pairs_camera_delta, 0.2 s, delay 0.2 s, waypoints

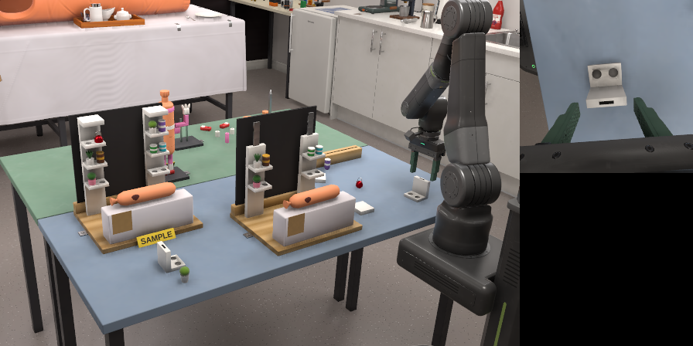R 533 -1 1953, -3 92 40, -60 -33 73, 72. Base. Camera 1607, 3 -92 -40

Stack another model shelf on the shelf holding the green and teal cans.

position x=-2 y=+19 z=+7 | base forward=+1 left=+0 turn_left=+0.0
